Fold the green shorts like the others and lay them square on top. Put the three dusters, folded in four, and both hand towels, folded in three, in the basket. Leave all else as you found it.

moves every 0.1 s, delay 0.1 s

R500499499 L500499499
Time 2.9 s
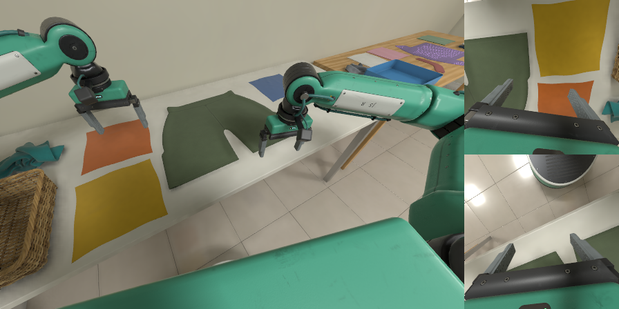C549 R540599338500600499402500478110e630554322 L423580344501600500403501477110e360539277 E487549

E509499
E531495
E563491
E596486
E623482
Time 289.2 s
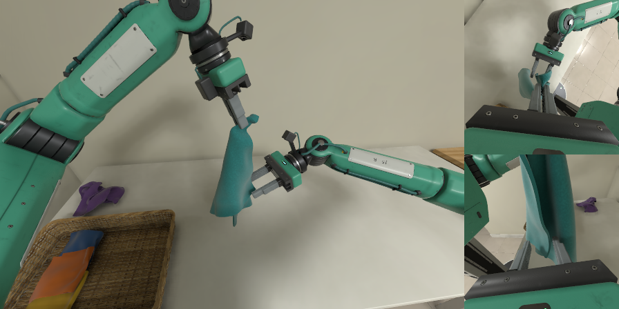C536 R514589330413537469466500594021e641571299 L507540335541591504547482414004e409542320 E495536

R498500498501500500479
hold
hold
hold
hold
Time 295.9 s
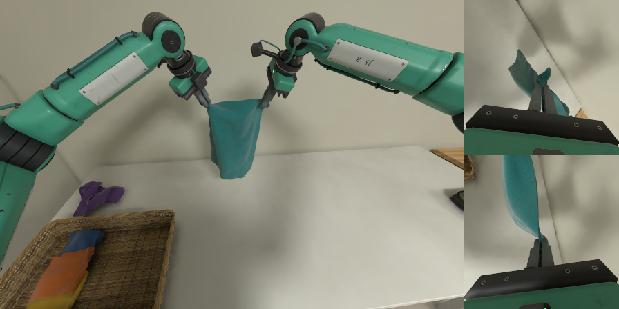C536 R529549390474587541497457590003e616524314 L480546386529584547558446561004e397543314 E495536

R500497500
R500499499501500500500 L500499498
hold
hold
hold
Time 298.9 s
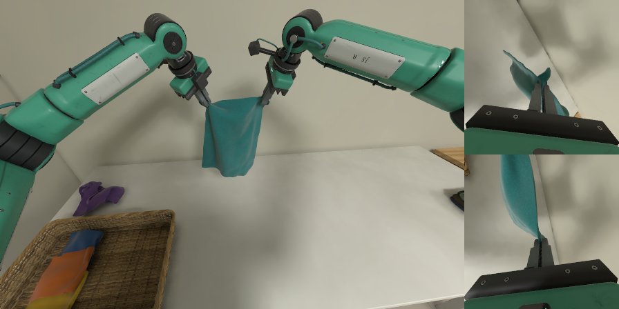C536 R529548391476587543496455589003e615523314 L480547387528583547555445563004e397543314 E495536

hold
hold
hold
hold
hold
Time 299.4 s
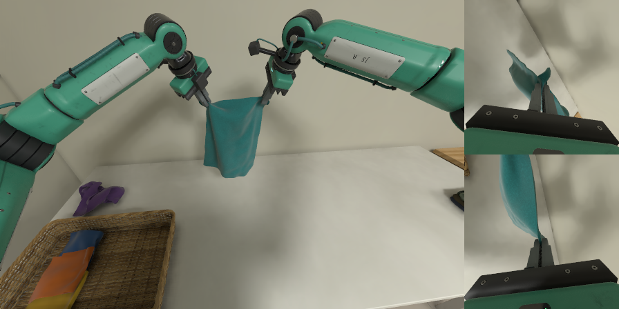C536 R529548391476587543496455589003e615523314 L480547387528583547555445563004e397543314 E495536

hold
hold
hold
hold
hold
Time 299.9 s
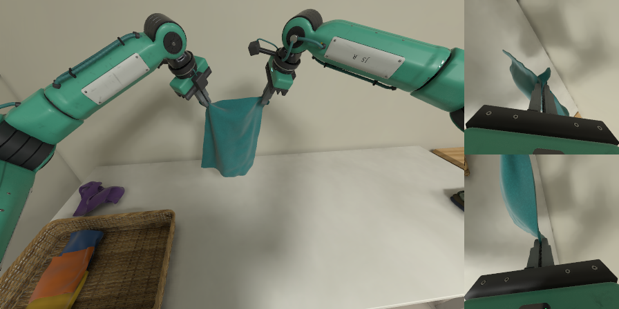C536 R529548391476587543496455589003e615523314 L480547387528583547555445563004e397543314 E495536

hold
hold
hold
hold
R499506503 L499507504500499501500
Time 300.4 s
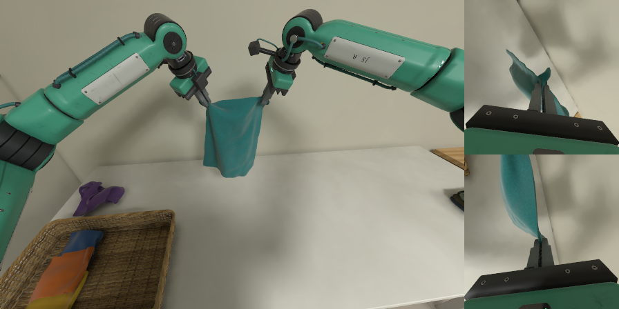C536 R529548391476587543496455589003e615523314 L480547387528583547555445563004e397543314 E495536

R499514508e496505505 L498516509500499502500
R498522512e496508506 L498524512499499503500
R498526512 L498529512499499504500
R499527509 L499531508500499503500
R500528504 L499532503
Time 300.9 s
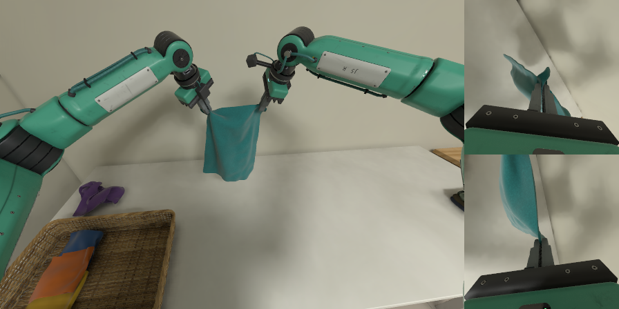C536 R528557396476587543496455589003e614526316 L479557393524585547557449564004e399546316 E495536

R500529499 L499533498
R499530497 L499534496
R499528496 L500533495
R501526493 L500529493e496514499
R502520487 L501522487e493511497
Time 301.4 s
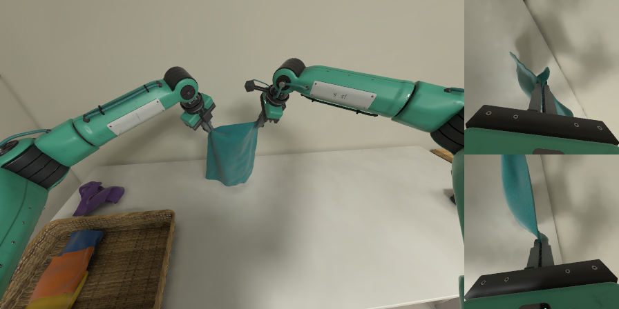C536 R528574397476587543496455589003e616533318 L479576393523585547557449564004e396557316 E495536

R502515480 L501516479e491509496
R502511472 L502513472
R502510465e514501490 L502510467499500500500
R503510462e516500488 L502510463
R503511461e515503489 L503511462
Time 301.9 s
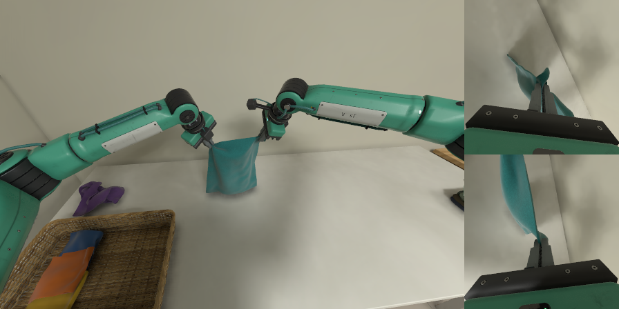C536 R529583385476587543496455589003e623536314 L481585381522585548557449564004e390562312 E495536

R503512464e514504490 L503512465
R503513466499500500500 L502512467499500500500
R503514468498500500500 L502513468498500500500
R503514468497500500500 L502514468497500500500
R503515468497500499500 L502515469496500500500
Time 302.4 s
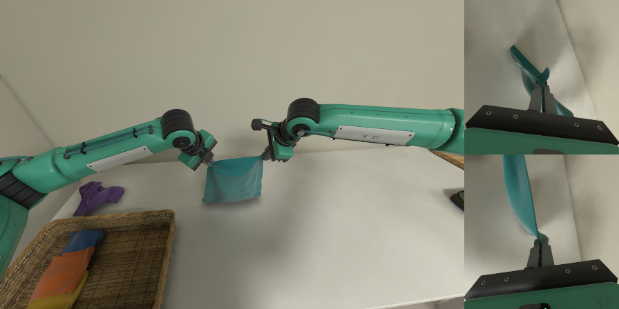C536 R531590366476587542496456590003e631538308 L482592363523585547557450565004e384565309 E495536

R503515469496499499500 L502515470495501500500
R502516471496499500500 L502516470495501500500
R502517472496500500500e503504497 L502517471495500500500
R502519472495500499500e503504498 L502519472495500500500
R502521473495499499500e503507499 L501520473495501499500
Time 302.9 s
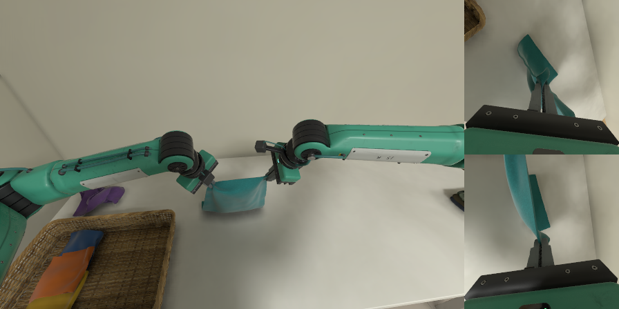C536 R533600349476590536496462592003e635541305 L484601347523589540558455568004e382570308 E495536

R502523474495499499500e502509500 L501522474494501499500
R502524475494499499500e501510501 L502524475493501500500
R502526477493499499500e500511502 L502526477493501500500
R502527480493499500500e499511502 L501526479493501500500
R501527482492499499500 L501527481492501499500
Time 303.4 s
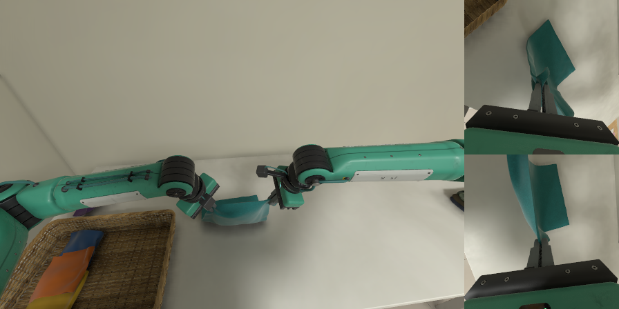C536 R534613336477594526493472596003e636546305 L485615334525592529559462571004e381578306 E495536

R501527484491499499500 L501528483491501499500
R500526487491499499500 L500527485491501500500
R500524490491499499500 L500524488491501500500
R501518492493500499500 L500519491493501499500
R501513495495500500500 L500514494495500499500
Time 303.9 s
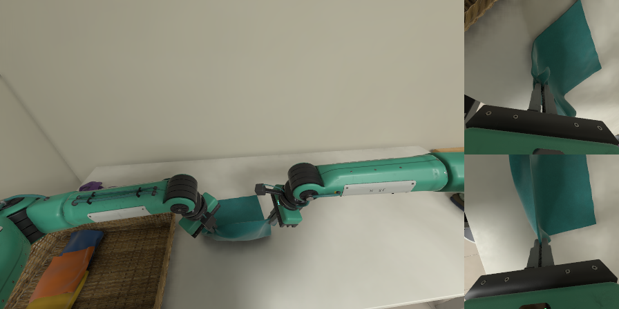C536 R534628328478597510491488599003e635552307 L486630325526595514560473575004e381587303 E495536

R500506496 L500507496497500500500
hold
R500499499
hold
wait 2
R500499500499500499500 L500499499
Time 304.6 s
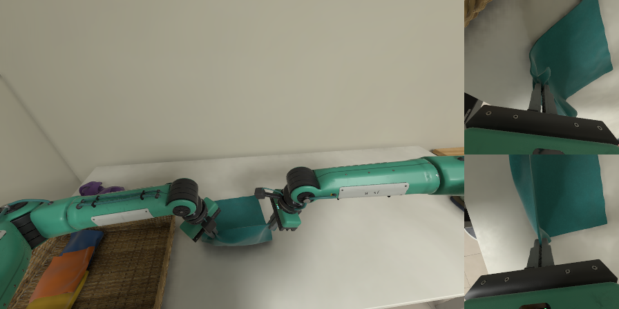C536 R535632327478597506491492599003e635554307 L486634324527596509560476576004e381589302 E495536

hold
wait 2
L500499499
R499500499 L500500499
R499504501496500500500 L499504499499500501500
R499509502492500500500 L499508498497500501500
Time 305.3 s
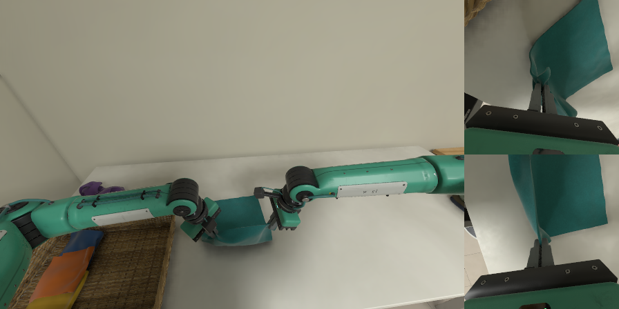C536 R535632327479598504491494599003e635554308 L486634324527596509560476576004e381589302 E495536

R498513504488500499500 L499512498496500502500e501503501
R498515506485501498500 L499514498496501502500e504502502
R499515508484500498500 L498513499496501502500
R499513509485499499500 L498513500496500502500
R498512510485499499500e483509515 L498512503497500502500
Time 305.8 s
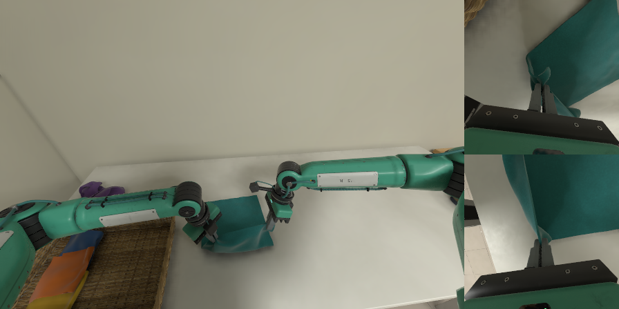C536 R534640331481596479492519598003e629558313 L486641324524597502562483577004e383591303 E495536

R498510511485499498500 L498511506497500502500
R498511512485498498500 L498511507497500502500
R498512513485498499500 L497512507497500502500
R498514513485498499500 L497512507497501502500
R498515512485499499500 L498513506497501503500
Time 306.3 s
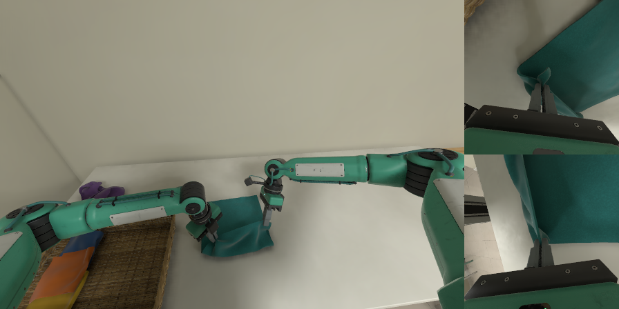C536 R533647338485586452490547588003e619565321 L485648327521598496562490578004e385593303 E495536

R498515510486499499500 L498512505497500503500
R498514508489499499500 L498510504497500503500
R499511506493499499500 L498508502
R500508503496499499500 L498506501499500501500
R501503501498500500500 L498502500499500501500
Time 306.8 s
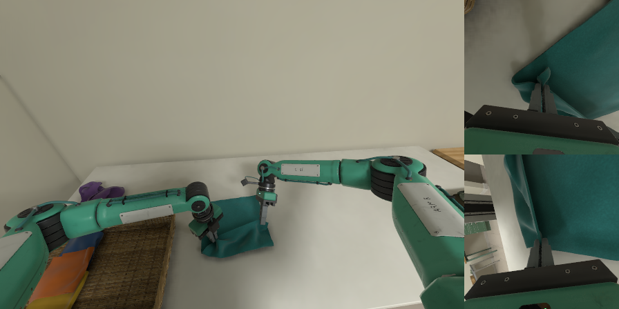C536 R532655343487574435489565576003e607574326 L484655330517598492563495577004e388595304 E495536

R501500499499500500500 L499500499
hold
hold
R500499500
R500499500500500500516 L499500499500500501525
R500497501 L496504500502500505500
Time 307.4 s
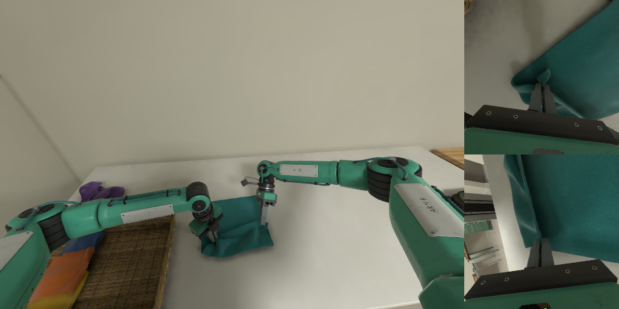C536 R532656343487574433489566575003e606576327 L484655331517598491563496578004e388595304 E495536

R499496504500500500512 L492507502503500508538
R498496508 L491505503502501507500
R497496512 L490501504501500503507
R497495513 L491498503
R497495512501500500504 L493496503
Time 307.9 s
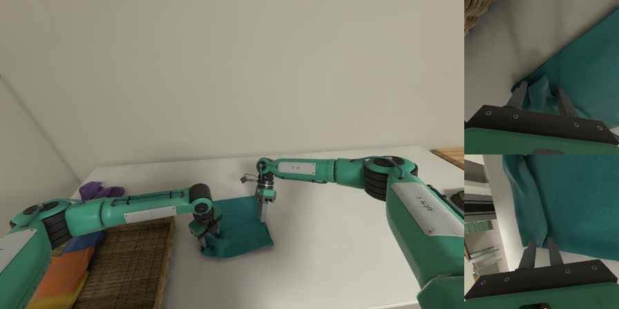C536 R532654347487573433489566574024e603575328 L480658332508599494563500577056e389594305 E495536

R498492511503500500500e493493504 L495491503500498500500
R499490510505500500500 L496487503500496500500
R499487509507499500500 L497483503501495499500
R499486507508499500500 L497481503501494499500
R499490504 L498487501
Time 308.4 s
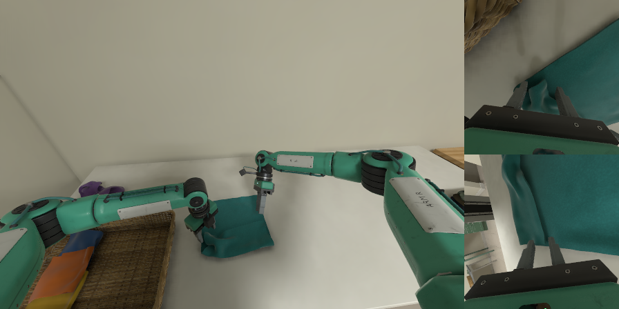C536 R531650354488578438488561579028e602571329 L477652334509599495559499581056e386591305 E495536

R500497500501500500503
hold
L500500500
hold
hold
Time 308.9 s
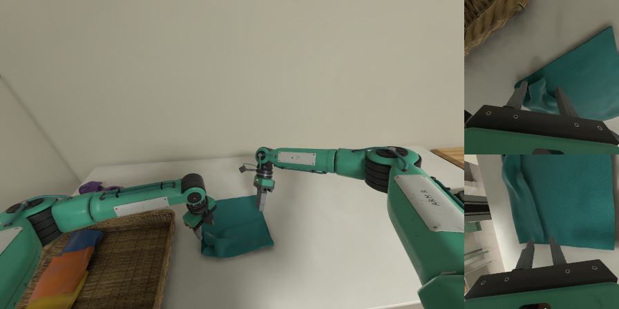C536 R531648355488580441488557581031e603569329 L477649335509599495557499582056e386590305 E495536

hold
hold
R499495503503500500500 L499495505500496500500
R498492508506500500505 L498490511500492500500
R497489512508500499500 L497486516499489500500e502491504
R497489514510499499504 L496486519499487500500
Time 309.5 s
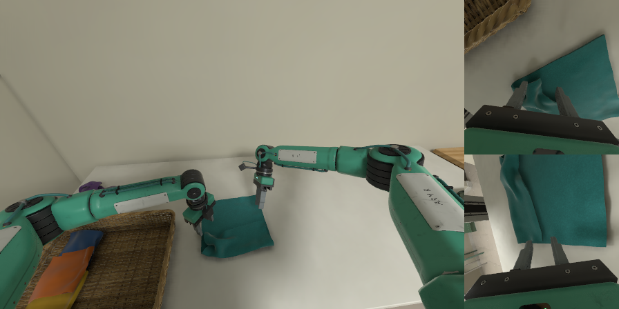C536 R530646358488583446488553584036e603567329 L476646338510599496550499587056e386589305 E495536

R497490515511499500500 L495487522500486500500
R497492515511500500504 L496489522500486500500
R497494515512500500500 L496491523499486500500
R498496514512499500503 L497494523499485500500
R498498514512499500500 L497497523500485500500
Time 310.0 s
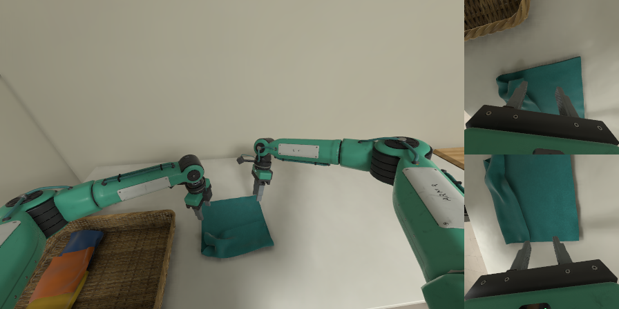C536 R529642366489593465487534593047e603562329 L474641351511599496525501597056e387586307 E495536

R497499514512499500504 L498499523501486501500
R497500514513499500500 L498501524501486501500
R498502514513500500500 L498502524501486500500
R499504513512500500500 L498503523500487500500
R499504511511499500504 L498504520500489500500
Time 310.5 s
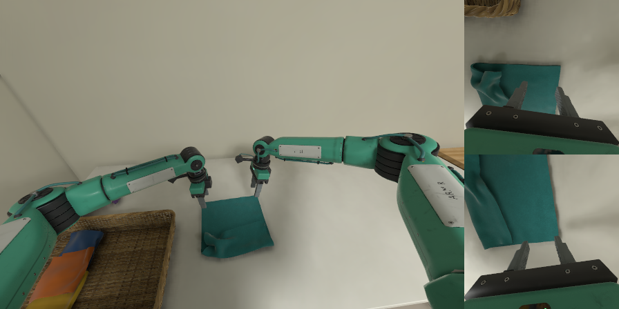C536 R527643375489599487486511598051e604559328 L473642364511599500498501600056e392586310 E495536

R499503509509500500500 L498504515501491500500e508499505
R498502506506500500500 L499503510501494500500
R499501502503500500500 L499500505501497500500
hold
hold
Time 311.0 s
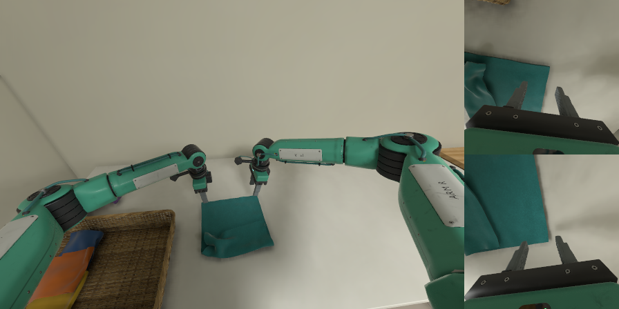C536 R527644379489599499485500599055e605559328 L472643371511599501485500599056e395586311 E495536

L500499499
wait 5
L504499490500501501494
L508498479500502501488
R500499498 L511497471500503501500
R500499498 L513497466500504502493
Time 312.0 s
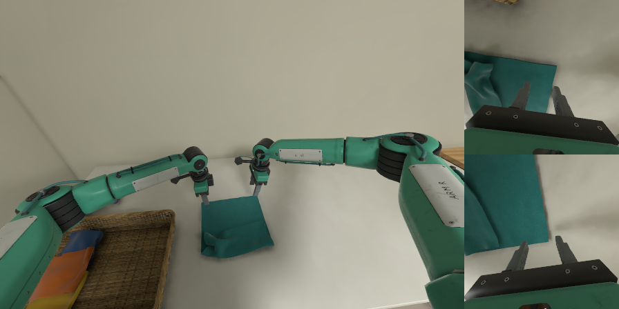C536 R527644378489599499485500599055e605559328 L474643365510600501487500599044e394587311 E495536

L515498463500504502500
L515499463500503501494
L514499464500502500500e500503499
L513499463499502500492e501502500
R500499499e497498501 L513501461
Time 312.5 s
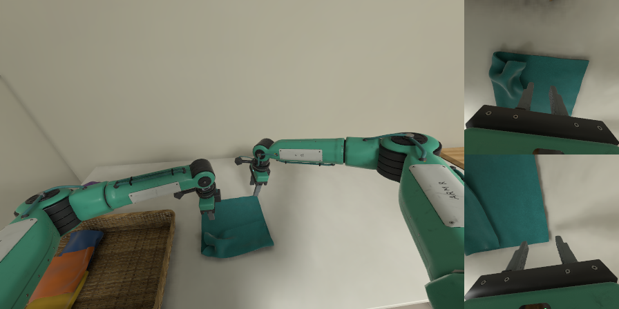C536 R527645378489599499485500599055e605559328 L482642346507600501493499600023e393588310 E495536

L514505459500500500492
L513509460500500500500
R500498499501500500500 L511512465500500500497
R500499499 L507516476
L502518488
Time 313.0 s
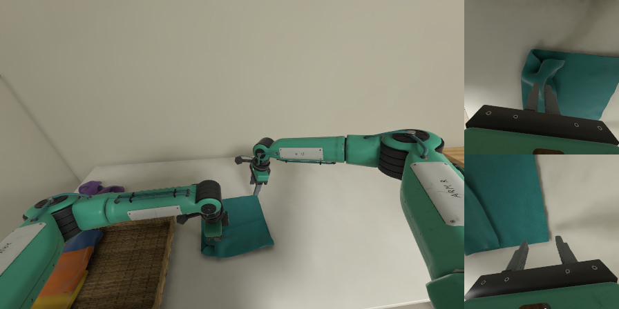C536 R527643379489599499485499599055e605557328 L489646326507600501493499600012e395593309 E495536

L497519495
L495517498
L497509499
hold
hold
